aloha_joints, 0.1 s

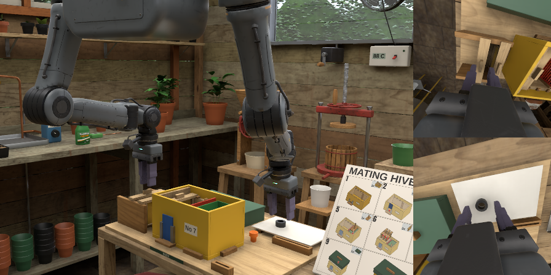R joints 16 2 -26 59 -10 -65 40, 492 -112 872, 14 -1 -99, -10 -100 0, 54. L joints -26 -3 6 112 -14 -86 2, 272 253 953, 0 -1 -100, -10 -99 1, 28. Torso joints 776. Base. Camera -721 -776 1338, 77 61 -17, 62 -78 1
[-0.460, -0.044, 0.104, 1.953, -0.248, -1.492, 0.032, 0.29, 0.273, 0.031, -0.452, 1.024, -0.180, -1.131, 0.705, 0.58, 0.776, 0.000, 0.000, 0.000]

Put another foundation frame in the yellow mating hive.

[-0.458, -0.044, 0.111, 1.944, -0.249, -1.484, 0.028, 0.29, 0.273, 0.031, -0.452, 1.024, -0.180, -1.131, 0.705, 0.58, 0.776, 0.000, 0.000, 0.000]
